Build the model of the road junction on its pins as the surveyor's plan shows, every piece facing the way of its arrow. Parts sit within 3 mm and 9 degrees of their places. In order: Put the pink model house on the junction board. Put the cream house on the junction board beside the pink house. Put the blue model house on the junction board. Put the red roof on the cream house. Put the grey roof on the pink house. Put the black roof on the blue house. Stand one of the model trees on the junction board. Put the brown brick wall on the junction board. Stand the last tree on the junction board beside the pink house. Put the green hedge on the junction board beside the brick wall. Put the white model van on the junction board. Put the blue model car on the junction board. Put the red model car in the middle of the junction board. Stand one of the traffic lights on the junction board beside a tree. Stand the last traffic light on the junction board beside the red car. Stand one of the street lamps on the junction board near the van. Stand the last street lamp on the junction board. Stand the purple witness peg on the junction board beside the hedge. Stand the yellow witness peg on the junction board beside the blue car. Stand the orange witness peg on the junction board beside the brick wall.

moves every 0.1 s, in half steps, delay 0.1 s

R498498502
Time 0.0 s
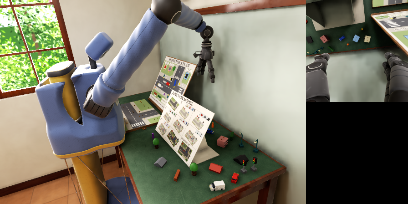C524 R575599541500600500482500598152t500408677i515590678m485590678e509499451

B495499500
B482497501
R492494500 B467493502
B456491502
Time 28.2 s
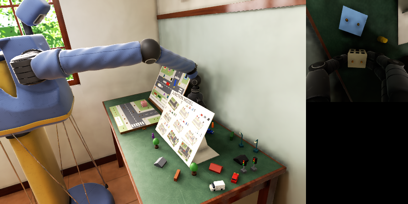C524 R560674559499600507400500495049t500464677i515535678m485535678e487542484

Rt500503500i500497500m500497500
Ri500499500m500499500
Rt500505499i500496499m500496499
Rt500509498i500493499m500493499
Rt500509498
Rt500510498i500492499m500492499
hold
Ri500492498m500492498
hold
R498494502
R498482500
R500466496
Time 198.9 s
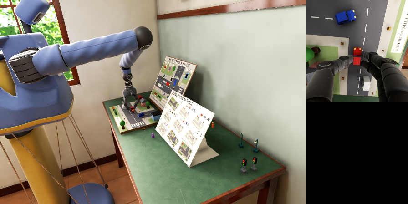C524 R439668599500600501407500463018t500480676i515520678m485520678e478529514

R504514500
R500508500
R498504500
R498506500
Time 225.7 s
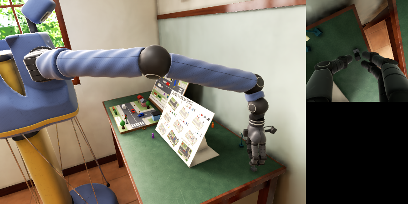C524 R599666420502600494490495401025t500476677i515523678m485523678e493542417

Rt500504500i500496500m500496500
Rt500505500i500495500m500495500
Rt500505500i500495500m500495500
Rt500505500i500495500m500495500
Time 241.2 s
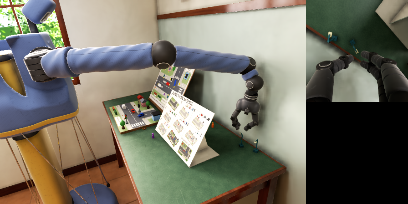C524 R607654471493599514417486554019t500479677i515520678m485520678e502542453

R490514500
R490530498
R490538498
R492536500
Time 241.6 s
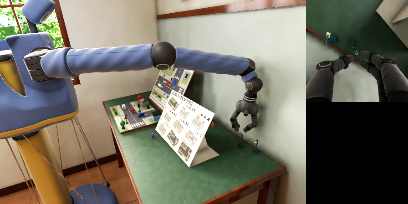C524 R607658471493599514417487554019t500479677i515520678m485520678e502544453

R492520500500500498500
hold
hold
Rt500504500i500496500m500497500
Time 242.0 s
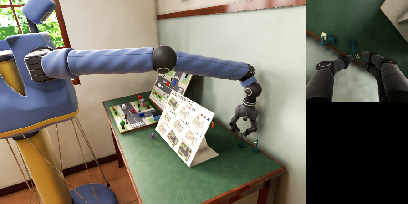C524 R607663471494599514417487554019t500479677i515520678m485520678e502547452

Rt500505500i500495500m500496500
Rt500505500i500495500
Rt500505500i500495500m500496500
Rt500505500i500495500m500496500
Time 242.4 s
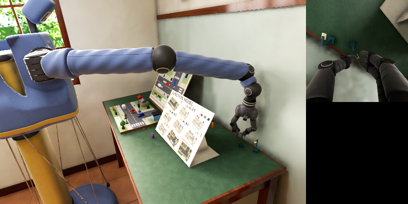C524 R607663471494599514417487554011t500483677i515516678m485517678e502547452

Rt500505500i500495500m500496500
Rt500505500i500495500m500496500
Rt500499500i500500499m500496501
Ri500500499m500496500
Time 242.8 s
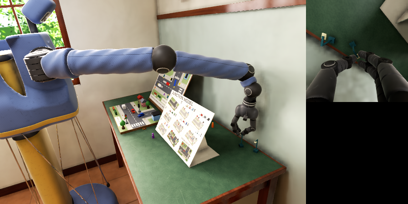C524 R607663471494599514417487554002t500488677i515512679m485513678e502547452

Rt500499499m500495500
Rt500505498i500497499m500499499
Rt500508498i500494499m500498499
Rt500508497i500493498m500498498
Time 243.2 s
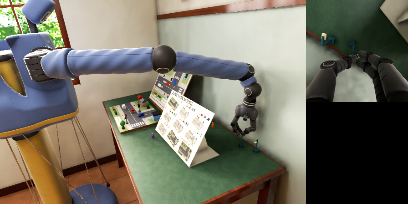C524 R607663471494599514417487554001t500487676i515513678m485508678e502547452

Rt500506498i500492497
Rm500498499
Ri500491497
hold
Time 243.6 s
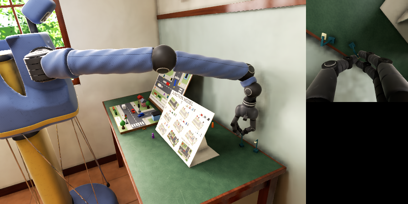C524 R607663471494599514417487554000t500490676i515512679m485506676e502547452

R492494500
R491482502
R489466504
R475442511500498500500
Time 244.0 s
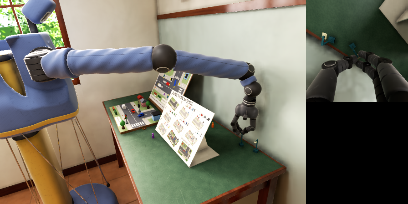C524 R607661471494599514417487554000t500490676i515512679m485506676e502546451

R459426522500494500500
R439418539500490500500
R423422558500484502500
R414428575500480502500
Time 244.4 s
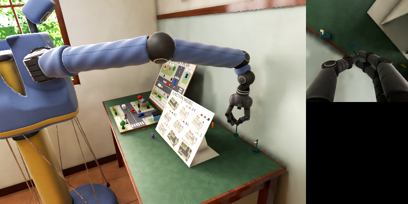C524 R598647478494599514414488549000t500490676i515512679m485506676e499533439

R412438584497476504500e491448494
R411444588497474504500
R410448592499474506500
R408450592499474506500
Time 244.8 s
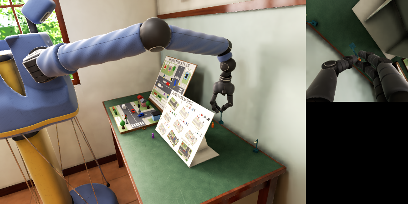C524 R578633497491599511406488532000t500490676i515512679m485506676e495518431

R408452592499474504500
R410454594499474504500e502468533
R410456594497472504500e503466545
R413458599497472504500e504468552
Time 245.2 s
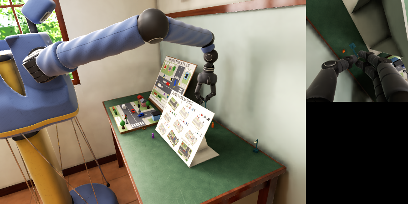C524 R562625514489599508402488517000t500490676i515512679m485506676e494512433

R413460601497472504500e505476556
R417460602499472504500e506476562
R418464604500470502500e499456575
R420466604498470502500e495446589
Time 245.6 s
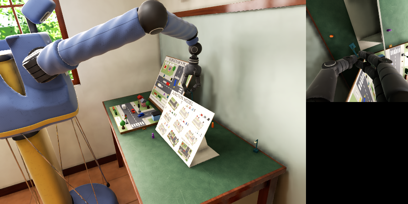C524 R545617534487599504401487496000t500490676i515512679m485506676e494505443

R420466606498470502500e496456593
R414474603498468502500e497474585
R409486598500466502500e498486579
R403500589500468502500e500496573
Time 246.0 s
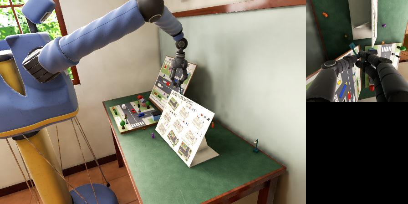C524 R528612556486599498404486474000t500490676i515512679m485506676e493495461

R396508581500468502500e498498569
R393516579500468502500e498502569
R391520576500468502500e498506571
R391524576502468502500t500505498i500491496e498510573
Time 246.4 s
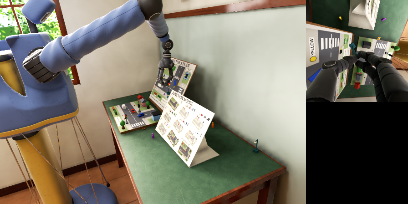C524 R507614573486599494413485452000t500490676i515512679m485506676e492493476

R392530572502468502500e495512576
R394532573502468502500
R396532573500468502500
R395536575500468502500
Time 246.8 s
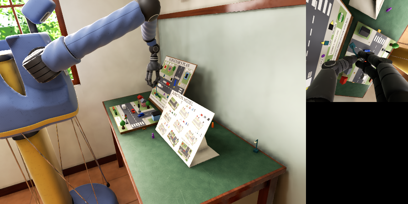C524 R482622590487599491429484431000t500490676i515512678m485506676e490495497

R395540575502468502500
R397540575502468502500e477522597
R397542575502468500500e469522604
R399546576502470500500e467528606
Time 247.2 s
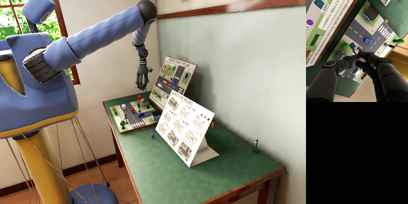C524 R464630604488599488445483418000t500490676i515512678m485506676e487498513

R402550574502470502500e469548602
R408554571502470502500e468558598
R415562569502472500500
R431560558502476500500
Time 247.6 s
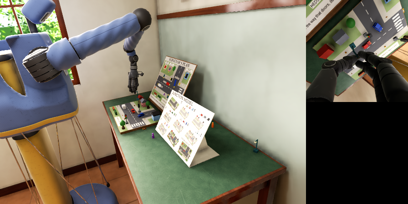C524 R442643621491599486467483407000t500490676i515512678m485506676e477509540

R446556544500482500500
R464544527500488500500
R476530518502492500500
R488514508
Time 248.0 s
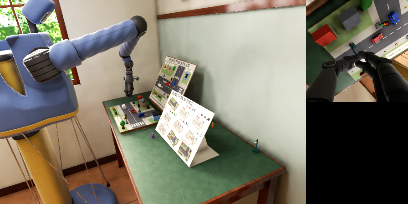C524 R434652628492598484476482405000t500490676i515512678m485506676e472514550

R496504501
hold
hold
R498498500
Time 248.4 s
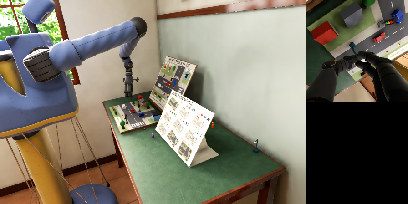C524 R434654629492598485477483404000t500490676i515512678m485506676e471516551

R500502500503504496500
R502506500505506493500
R502506498505506493500
R500504498
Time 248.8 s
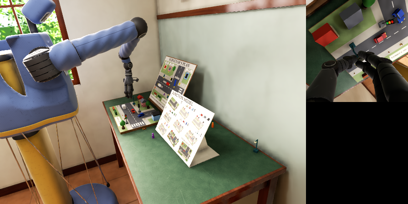C524 R434655629494599487474486404000t500490676i515512678m485506676e472516551

hold
R498502500
R498502500
R498504500
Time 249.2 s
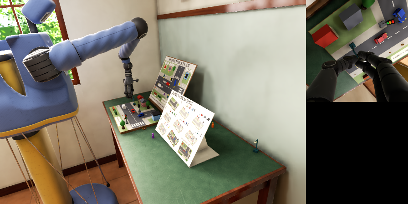C524 R435656628495599488473487405000t500490676i515512678m485506676e473517550

hold
R498502500
R498502502
R498504502
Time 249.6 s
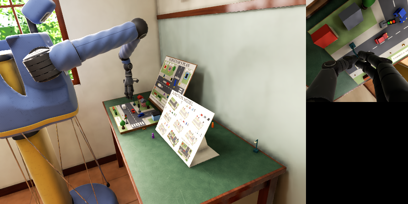C524 R435657628495599488473487405000t500490676i515512678m485506676e473518550

hold
R498502500
R498502500
R498504500
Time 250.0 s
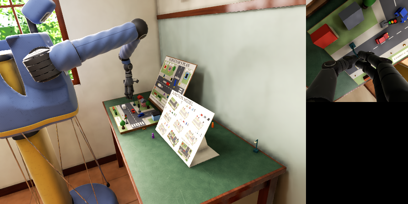C524 R435658629495599488473487405000t500490676i515512678m485506676e473518551

R498504500
R496504499
R496504499
R498498500
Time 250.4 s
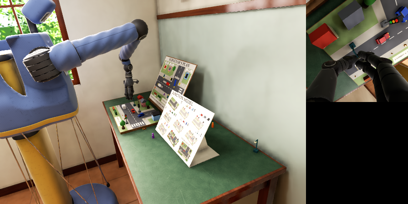C524 R434659629495599488473487405000t500490676i515512678m485506676e473519551

hold
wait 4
Rt500504499i500491496
Rt500502499i500496498
Rt500500499i500501500
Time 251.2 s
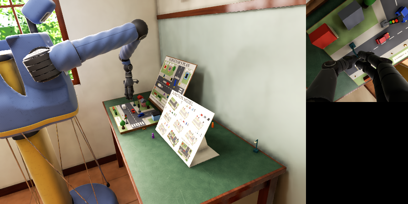C524 R435659629495599488473487405000t500489677i515512678m485506676e473519551

Rt500499500i500502500m500502500
Rt500497500i500502500m500504500
Rt500496500i500503500m500505500
Rt500492500i500506500m500508501
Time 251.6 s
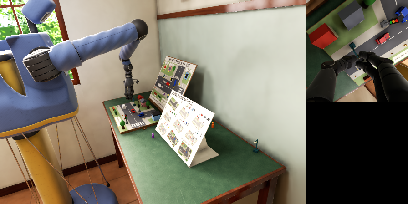C524 R435659629495599488473487405002t500487676i515514678m485508676e473519551

Ri500504499m500508501
Ri500502500m500507502
hold
hold
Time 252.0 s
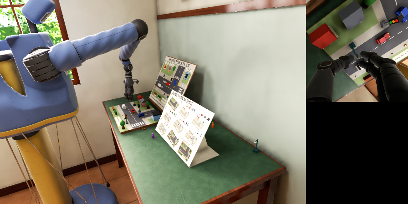C524 R435659629495599488473487405015t500480676i515519678m485517678e473519551

R498488500
R498474500m500501500
R501452496
R508432489t500499500i500501500m500501500
R523420476500498498500m500502500
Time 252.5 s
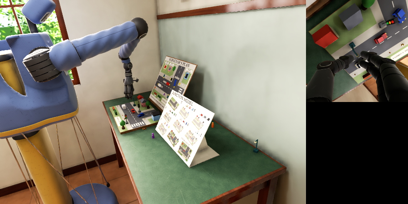C524 R435654628495599488473487405016t500480676i515519678m485518678e473516549

R543422458t500499500
R561428441500496498500i500501500
R576436427498494498500e529442416
R581444420498494498500e525444413
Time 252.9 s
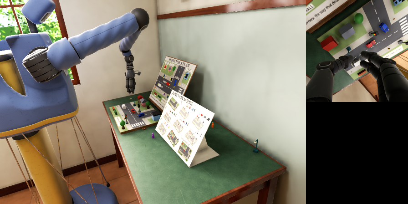C524 R443638620497599489474489404018t500479676i515520678m485520678e477504537

R583448419498494498500
R586452417499494496500
R586454415499494496500
R586458417499494496500
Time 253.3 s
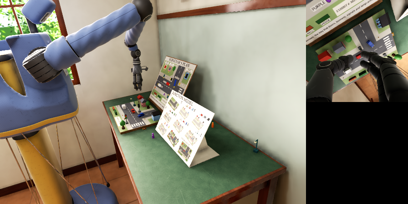C524 R462627603499599489478489403019t500479676i515520678m485520678e483492517

R588458418501494496500e513464407
R586458417499494496500e508464410
R586456417499494496500e506468409
R586460417499494496500e503476411
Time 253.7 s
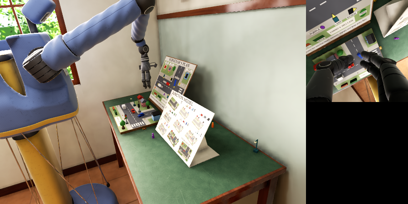C524 R480619585502599490483491402019t500479676i515520678m485520678e486484496

R586460417501494496500e501478413
R588460416501494496500e499480414
R588460416501494496500e496482416
R588464416499494496500e496488420
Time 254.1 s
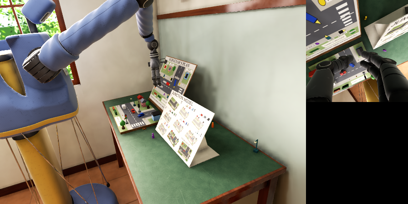C524 R499611567505599491487492401019t500479676i515520678m485520678e486479477

R588468416499492496500e495492424
R589474414501492494500e495496424
R589484412501494494500e496504426
R589496410501494494500
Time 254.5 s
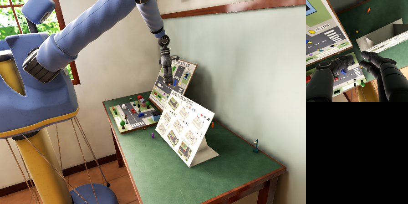C524 R519605549508599492492493401019t500479676i515520678m485520678e484476459

R589506412503494495500e512546419
R587518411503494495500e514558417
R586528407504494493500e512558421
R581534410504494493500e512568421
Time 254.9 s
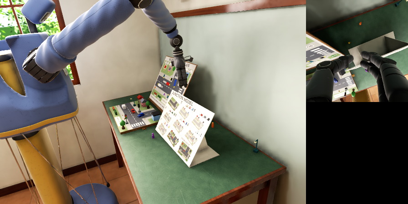C524 R538606529511599495496496400019t500479676i515520678m485520678e485483441

R581536412504494493500e511568427
R579540412504494493500e506568430
R579540410504494493500e504574429
R577542409505494493500
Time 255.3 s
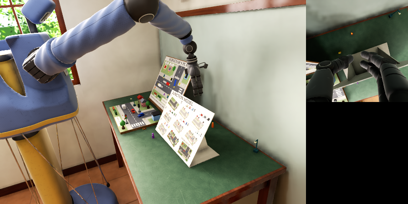C524 R556614510515599498501498400019t500479676i515520678m485520678e486495426

R581542410505494493500e500568441
R581542410505494493500e500572447
R579544412504494493500
R579544412504494493500
